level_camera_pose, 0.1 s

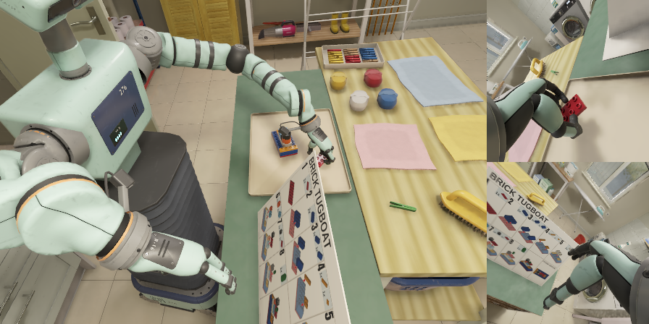R -111 396 148, -1 100 0, 98 1 -22, 81, tips 13 -10 103, 18 89 104, 3 90 105. L 170 689 608, 0 100 0, -75 0 66, 16, tips 14 -18 91, 14 -58 92, 5 -37 56. Base. Camera 748, -8 74 67, 99 11 0
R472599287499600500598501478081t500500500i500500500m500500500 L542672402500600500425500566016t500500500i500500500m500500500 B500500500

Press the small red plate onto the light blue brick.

L536667411500600500412500548001t500493497i501508496m500500498
